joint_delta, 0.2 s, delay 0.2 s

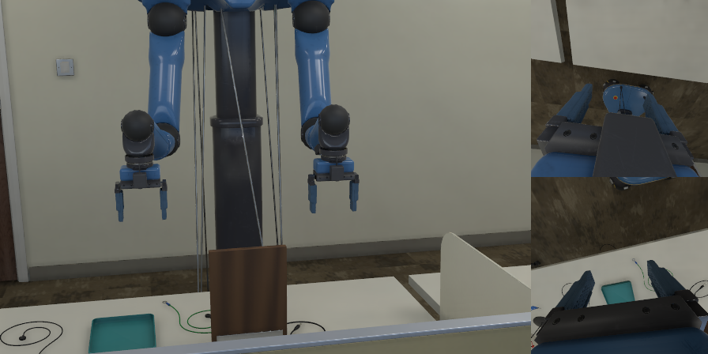R joints 10 20 94 0 -114 -10, 538 -297 210, 0 0 -100, 0 100 0, 94. L joints -4 21 92 0 -113 4, 550 181 210, 0 0 -100, 0 -100 0, 94. Torso joints 742. Camera 2258 -212 719, -96 13 -24, 13 99 -1

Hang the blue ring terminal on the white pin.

R500503506500492500500 L500501508500490500500 T457
